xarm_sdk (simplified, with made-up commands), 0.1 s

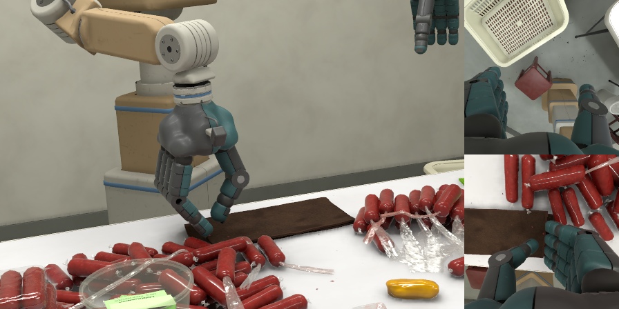R 465 -555 804, 3 3 -100, -67 -75 -4, 12, tips 0 -20 180, 43 17 183, 14 17 183, -14 17 183, -43 17 183. L 653 241 994, 0 0 -100, 0 -100 0, 156, tips 0 97 180, 43 -93 183, 14 -93 183, -14 -93 183, -43 -93 183. Camera 965 -1367 1157, -46 84 -27, 88 47 -5
right.set_servo_cartesian([464.9, -554.9, 804.3, -177.5, -0.3, -41.8])
right.set_gripper_position(65)
right.move_thumb(0.0, -20.4, 179.7)
right.move_index(42.7, 17.4, 183.3)
right.move_middle(14.2, 17.4, 183.3)
right.move_ring(-14.2, 17.4, 183.3)
right.move_little(-42.7, 17.4, 183.3)
left.set_servo_cartesian([653.0, 241.2, 994.3, -179.9, 0.1, 0.0])
left.set_gripper_position(850)
left.move_thumb(0.0, 96.6, 180.2)
left.move_index(42.7, -93.4, 183.4)
left.move_middle(14.2, -93.4, 183.4)
left.move_ring(-14.2, -93.4, 183.4)
left.move_little(-42.7, -93.4, 183.4)

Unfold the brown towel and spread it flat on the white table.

right.set_servo_cartesian([464.6, -554.7, 798.8, -177.5, -0.3, -41.8])
right.set_gripper_position(0)
right.move_thumb(0.0, -10.4, 176.7)
right.move_index(42.7, 13.4, 182.3)
right.move_middle(14.2, 13.4, 182.3)
right.move_ring(-14.2, 13.4, 182.3)
right.move_little(-42.7, 13.4, 182.3)
left.set_servo_cartesian([653.2, 241.1, 994.3, -179.9, 0.1, 0.0])
